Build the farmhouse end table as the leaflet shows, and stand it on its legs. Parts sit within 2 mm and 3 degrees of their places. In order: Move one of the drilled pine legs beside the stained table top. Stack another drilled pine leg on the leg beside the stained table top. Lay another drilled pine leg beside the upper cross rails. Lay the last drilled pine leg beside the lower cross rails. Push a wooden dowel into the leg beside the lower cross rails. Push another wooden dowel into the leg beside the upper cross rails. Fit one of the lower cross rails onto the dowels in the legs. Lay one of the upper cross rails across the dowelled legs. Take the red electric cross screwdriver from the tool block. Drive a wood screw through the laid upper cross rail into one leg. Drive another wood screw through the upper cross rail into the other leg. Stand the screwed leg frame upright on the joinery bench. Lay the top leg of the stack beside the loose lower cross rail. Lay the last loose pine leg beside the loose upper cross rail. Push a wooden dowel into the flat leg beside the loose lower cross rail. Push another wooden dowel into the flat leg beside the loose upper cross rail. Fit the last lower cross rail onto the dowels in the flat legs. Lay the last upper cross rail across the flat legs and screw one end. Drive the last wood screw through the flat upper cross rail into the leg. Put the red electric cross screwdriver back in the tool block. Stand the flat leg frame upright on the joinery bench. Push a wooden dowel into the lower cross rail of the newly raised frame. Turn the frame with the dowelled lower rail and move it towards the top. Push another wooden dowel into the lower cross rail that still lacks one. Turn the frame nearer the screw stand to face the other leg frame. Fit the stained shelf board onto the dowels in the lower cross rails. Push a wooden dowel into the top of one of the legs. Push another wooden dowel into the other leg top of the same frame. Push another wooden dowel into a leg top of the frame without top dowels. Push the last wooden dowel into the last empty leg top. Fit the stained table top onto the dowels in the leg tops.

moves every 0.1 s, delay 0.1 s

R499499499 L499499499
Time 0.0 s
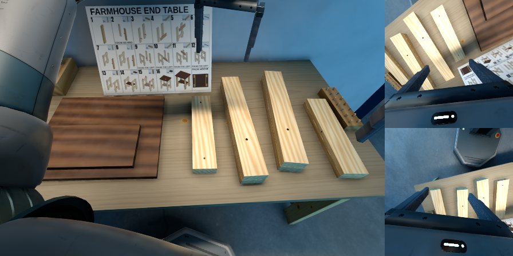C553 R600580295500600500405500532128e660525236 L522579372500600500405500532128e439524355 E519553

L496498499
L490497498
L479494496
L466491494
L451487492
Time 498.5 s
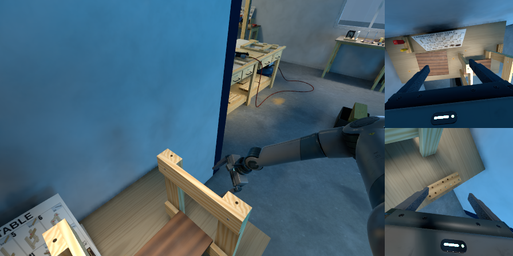C538 R529694389454586521494473596128e611579338 L374555294500600500566500575128e343520222 E482537

R487497503485523506500e483496511
R489496504487521505500e484496510
R490497503489518504500e485498509
R492497503491515503500e488497507
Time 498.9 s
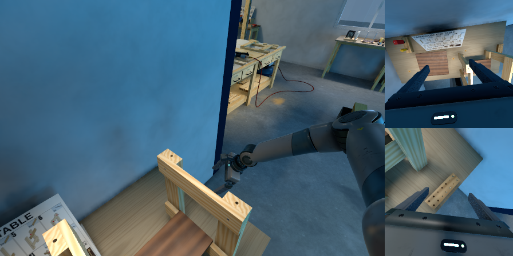C538 R525694390453586518519490598128e607577341 L374555294500600500566500575128e343520222 E482537

R493497502492512503500e488498507
R495498501494509502500e491499505
R496498500496506502500
R498498500498504501500
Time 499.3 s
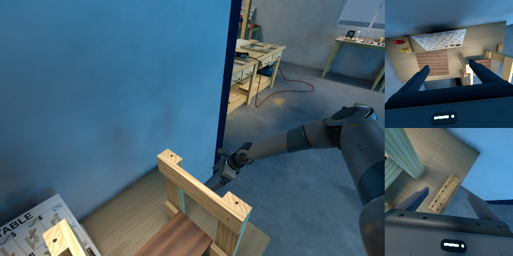C538 R523693391453587517532499595128e604576343 L374555294500600500566500575128e343520222 E482537

hold
hold
hold
hold
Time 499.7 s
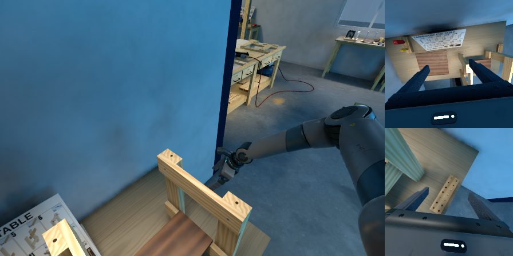C538 R522693392453587517535500594128e604576343 L374555294500600500566500575128e343520222 E482537

R500504499500500500460
R500509499500500500460
R501520499500500500460
R501529499
R501536498
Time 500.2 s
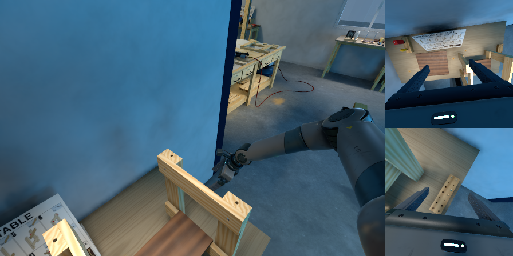C538 R522698392453587517535500594128e603580343 L374555294500600500566500575128e343520222 E482537

R500538499
R501533499501500500460
R501524499501500500460
R501514499501500500460
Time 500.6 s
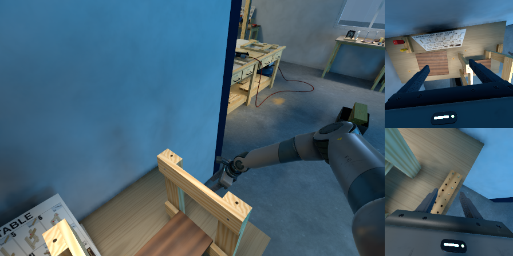C538 R522709392453587517535500594048e600589341 L374555294500600500566500575128e343520222 E482537

R500506498500500500471
hold
hold
hold
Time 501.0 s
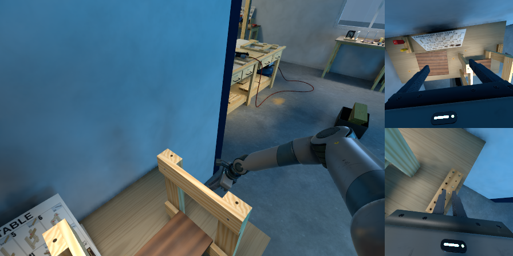C538 R522711392453587517535500594019e600591341 L374555294500600500566500575128e343520222 E482537

hold
hold
R501499499
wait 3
R497504501
R494510503
R489519505
R488524506
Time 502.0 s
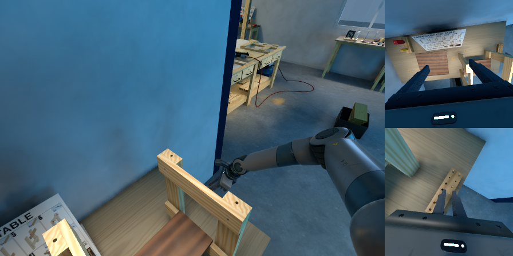C538 R521712392453587517535500594019e598594341 L374555294500600500566500575128e343520222 E482537

R490525504
R495521502
R498513500
hold
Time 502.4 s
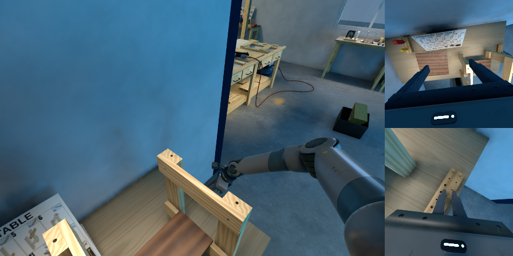C538 R519720394453587517534501594019e594602339 L374555294500600500566500575128e343520222 E482537

hold
R500500499501500500481
hold
hold
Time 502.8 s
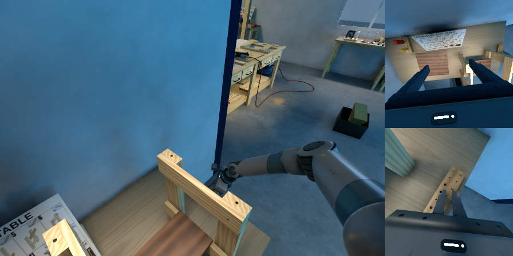C538 R519721394453587517535500594006e593602339 L374555294500600500566500575128e343520222 E482537

hold
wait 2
R500493499
R500487499e500487506
R501480499e502481508
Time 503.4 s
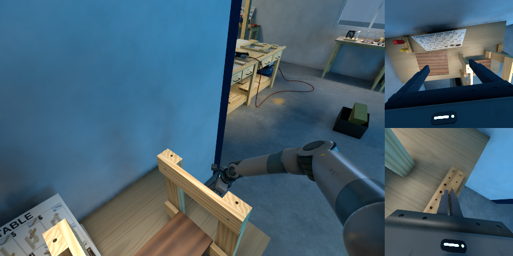C538 R518720394453586518535500594006e593601340 L374555294500600500566500575128e343520222 E482537

R501476499e504478508
R499472498
R497469499
R491464499500498500500
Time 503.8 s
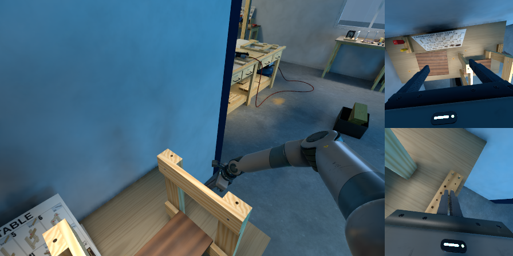C538 R518712394453586518535499594006e595593342 L374555294500600500566500575128e343520222 E482537

R485459499499497500500
R477449499499494500500
R470438499500493500500e494460513
R465429498500492500500e493455513
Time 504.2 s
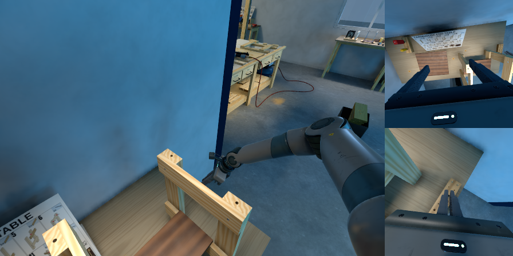C538 R512698394452586515530500595006e595582345 L374555294500600500566500575128e343520222 E482537

R463424498500491500500e490454513
R461421498500491500500
R461420498500491500500
R460419498500491500500
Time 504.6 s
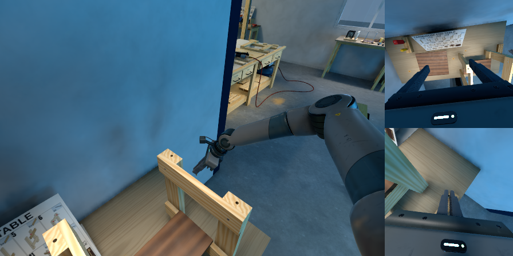C538 R500675394451586511522499598006e593567349 L374555294500600500566500575128e343520222 E482537

R460419499500490500500
R460419499499490500500e482464506
R460420498499490500500
R460421496500490500500
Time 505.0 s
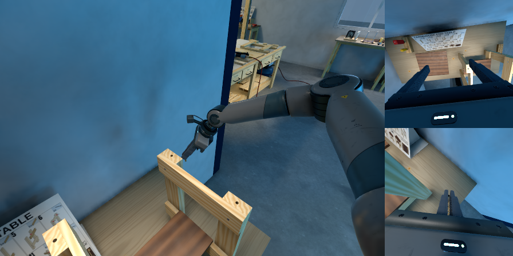C538 R488650394450587506511500599006e589555351 L374554294500600500566500575128e343520222 E482537

R458422491500489500500
R457427480500486500500e471468505
R454434467500482500500
R454446451500479500500
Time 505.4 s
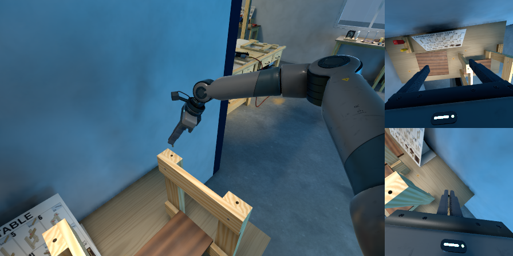C538 R474627390450587499498500600006e581545352 L374555294500600500566500575128e343520222 E482537

R454458438500476500500
R456471428500474500500
R458479423500473501500e467493504
R460485420499473501500e464496504
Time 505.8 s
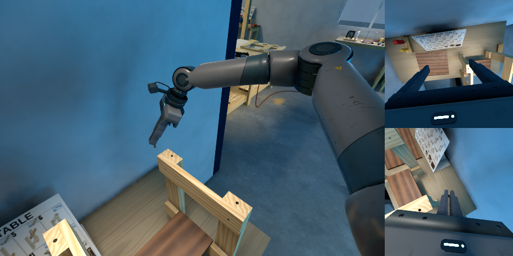C538 R460616370452587487472499596006e572540353 L374555294500600500566500575128e343520222 E482537

R461487418499473501500e460495503
R462488418499473500500
R462487418500473500500
R462488418500473500500
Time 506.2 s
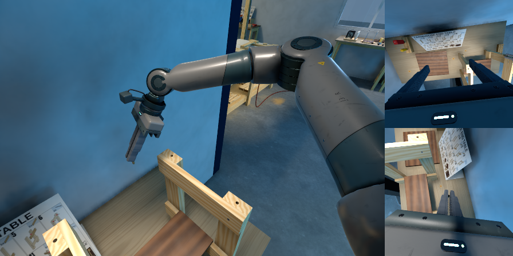C538 R448612345458587473445500584006e559538354 L374555294500600500566500575128e343520222 E482537

R462487418500472500500
R463488419499473500500
R464488420499473500500e437501492
R467489427499476501500e438499489
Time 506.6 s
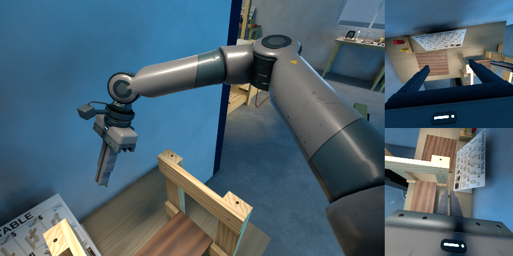C538 R436609320468587462423500564006e542537353 L374555294500600500566500575128e343520222 E482537

R472490436500478501500e445499488
R479492451500484501500
R486494466500489501500
R493496480500494500500
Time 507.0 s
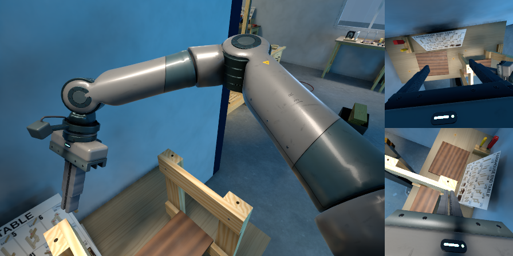C538 R428606303476587456412500548006e527536349 L374555294500600500566500575128e344520222 E482537

hold
hold
hold
hold
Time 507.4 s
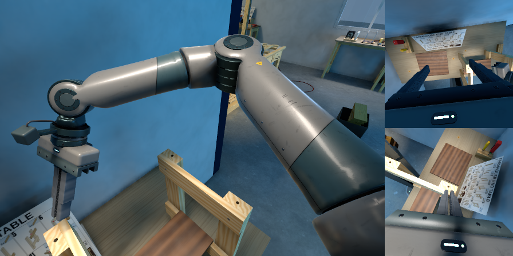C538 R427606301477587456411500545006e525536349 L374555294500600500566500575128e343520222 E482537

hold
hold
R502500500
R503500500
hold
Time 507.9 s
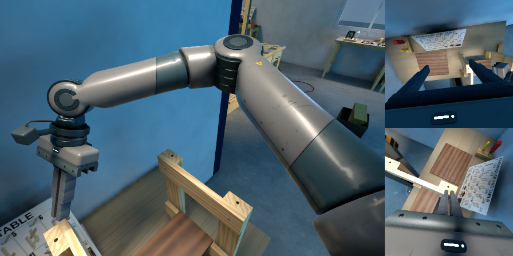C538 R427606301477587456411500546006e525536349 L374555294500600500566500575128e343520222 E482537

hold
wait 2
R500500495
R498502490
R494504482
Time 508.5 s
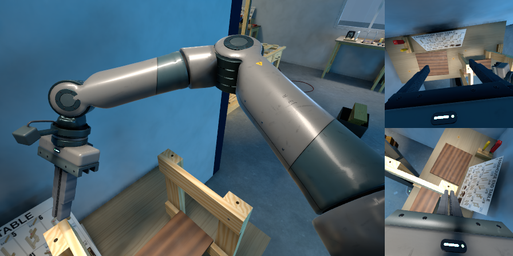C538 R427606301477587456411500546006e525536348 L374555294500600500566500575128e343520222 E482537

R491506476
R490507474
R491508477500499501500
R495509484
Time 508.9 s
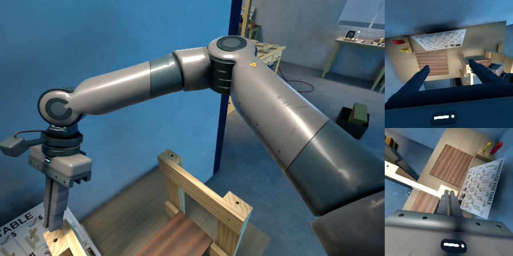C538 R424608294477587456411500546006e520537347 L374555294500600500566500575128e343520222 E482537

R499510491
R501509496
R502507499
R501505499
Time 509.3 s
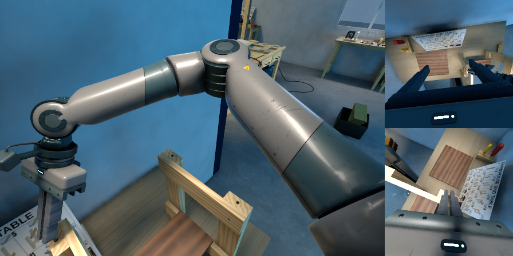C538 R422611291477586455411499545006e518539347 L374555294500600500566500575128e344520222 E482537

hold
hold
hold
hold
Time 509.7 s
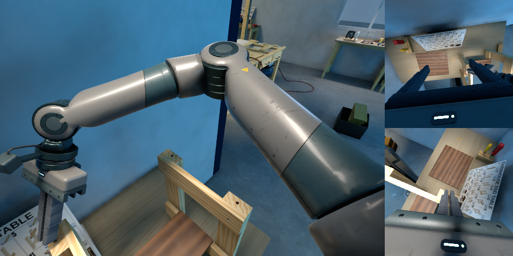C538 R422612291477586455411499545006e518539347 L374555294500600500566500575128e343520222 E482537

R502503500
R502506500
R502508499
R502509499500500500510
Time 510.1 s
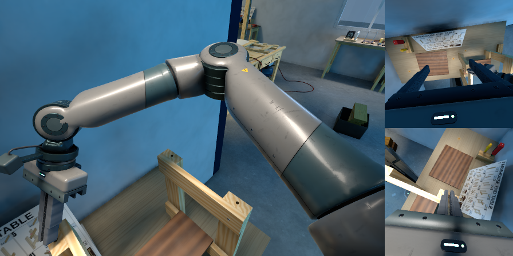C538 R422613291477586455411499545006e518540347 L374555294500600500566500575128e343520222 E482537

R502508499500500500509
hold
hold
R502498499
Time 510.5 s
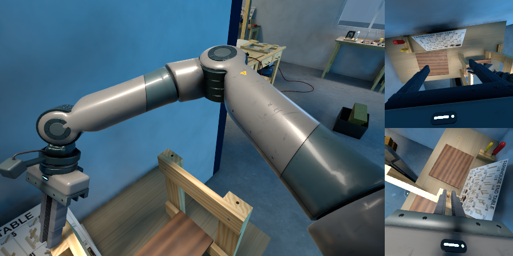C538 R422615291477586455411500545015e518541347 L374555294500600500566500575128e344520222 E482537

R502494499
R501489499500501500500
R501485499
R501484498500501499500
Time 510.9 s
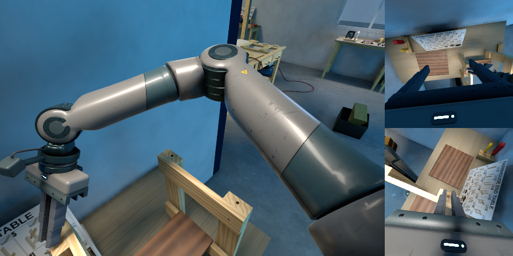C538 R422613291477586455411499545015e518540347 L374555294500600500566500575128e343520222 E482537

R501488498
hold
hold
R502498499500500500485
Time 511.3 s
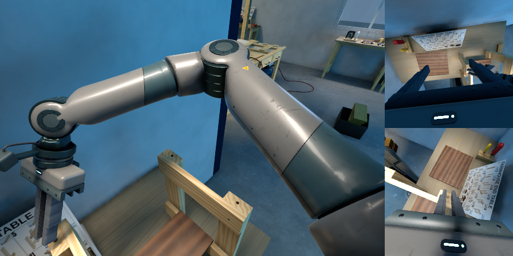C538 R422610291477587455411500546015e518538347 L374555294500600500566500575128e343520222 E482537

hold
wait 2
R501500499
R501501499
R501504499e497501499
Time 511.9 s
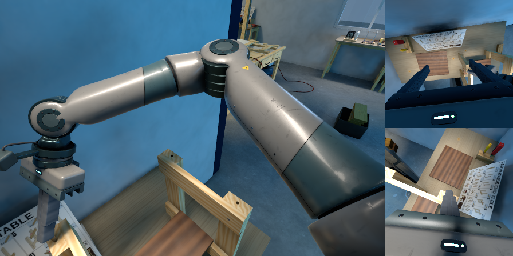C538 R422610291477587455411500546000e518538346 L374555294500600500566500575128e343520222 E482537

R501506500
R502508500
R502510500
R502514500
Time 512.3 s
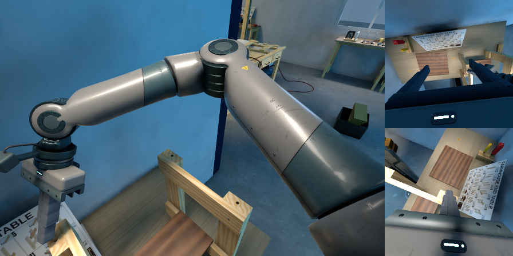C538 R422611291477586455411500546000e518538347 L374555294500600500566500575128e343520223 E482537

R502516499
R502516499
R502516499
R502516499
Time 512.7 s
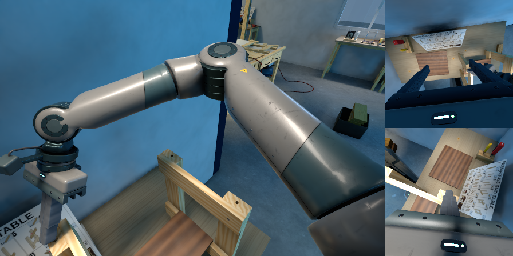C538 R422614291477586455411500546000e517540347 L374555294500600500566500575128e343520223 E482537

hold
hold
hold
hold
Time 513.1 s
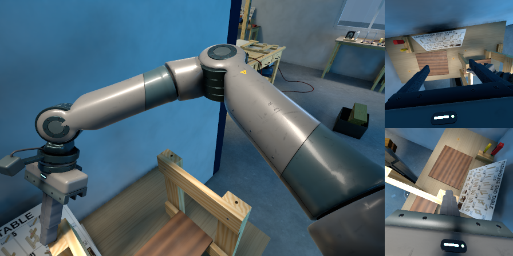C538 R421614292476586455411499546000e517541348 L374555295500600500566500575128e343520223 E482537

R502508499
R503501499
R503488500
R503477503501501499519
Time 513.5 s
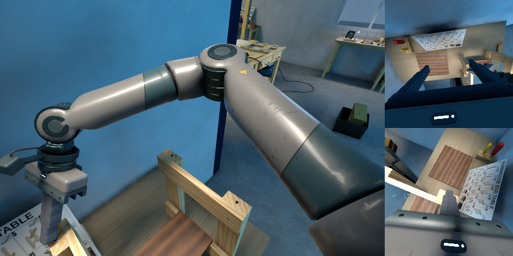C538 R422614292477586455411500546000e518540347 L374555294500600500566500575128e343520223 E482537

R506473511501504500500
R511477523501508500500
R517487539500513501500e532490509
R521493556500517501500
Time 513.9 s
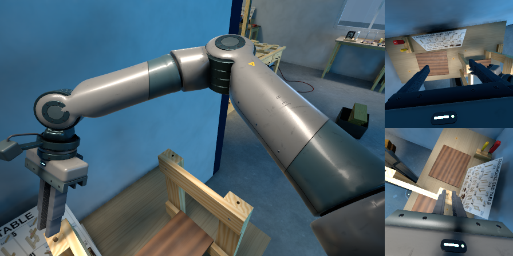C538 R424607297474587457414500552019e523535348 L374555294500600500566500575128e344520223 E482537

R525498571500521500500
R527499580500524500500
R528499584500526500500
R530499586500527500500e550498507
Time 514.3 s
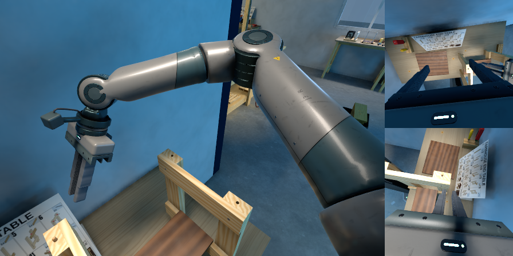C538 R431606320465586464429500570019e539534351 L374555294500600500566500575128e343520222 E482537

R531499586501527500500
R531499587501527500500
R531499587501527500500
R531500588500527500500
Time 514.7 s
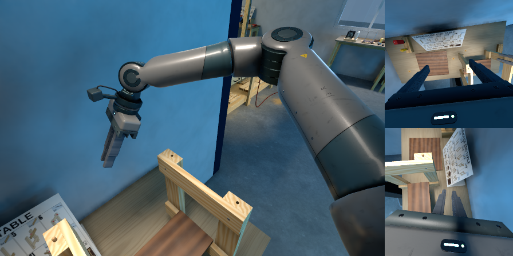C538 R440606347456586476452500588019e554534353 L374554294500600500566500575128e343520222 E482537

R532500588500527500500e527503501
R533502587500527500500e523503500
R536509584501527500500
R539520578501526500500
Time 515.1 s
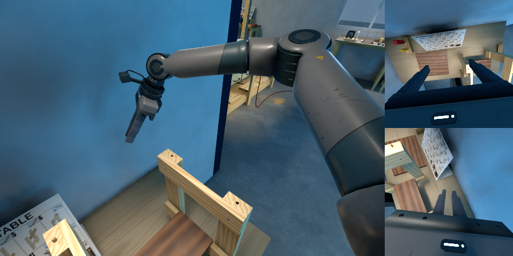C538 R449607374451586489479501598019e562535353 L374555294500600500566500575128e343520222 E482537

R542537567501523500500
R543552553501520500500
R543566536501516500500e520531503
R541574522501513500500
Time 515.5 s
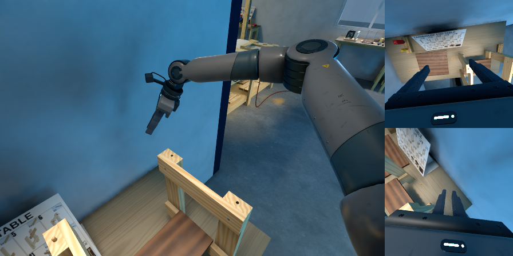C538 R462621393450586500502501600019e569542354 L374554294500600500566500575128e343520222 E482537

R539578512501511500500
R538580507501509500500
R538581505500509500500e514543501
R539582505500508500500e511542499
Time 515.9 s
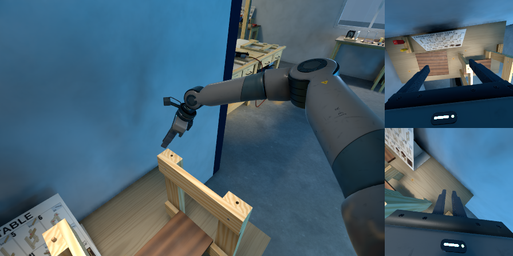C538 R473646397450587506513500599019e576553354 L374554294500600500566500575128e343520222 E482537

R539582505500509500500e509544498
R539582504500508500500e509547496
R539582504501508500500
R538581505501508500500
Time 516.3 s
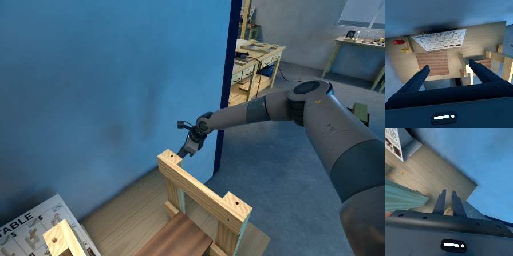C538 R485672399451587510521501598019e579567353 L374555294500600500566500575128e343520222 E482537

R538581505501509500500
R537580505500509500500
R535574504500508500500
R531564504501507500500e499551486
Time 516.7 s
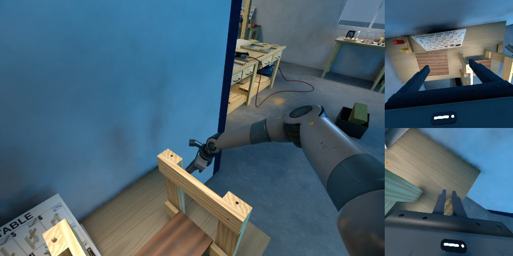C538 R496696401452587514530501595019e581585349 L374555294500600500566500575128e343520222 E482537

R524549503501505500500e497539488
R517534502501504500500
R510519500
R505509499
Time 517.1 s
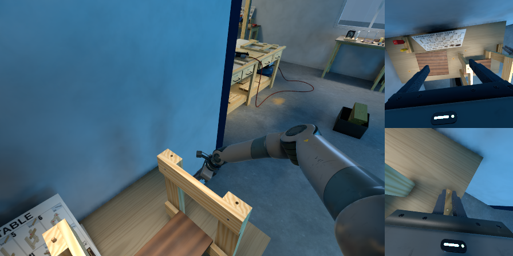C538 R502710402453586517534500594019e581595346 L374555294500600500566500575128e343520222 E482537

hold
hold
hold
hold
hold
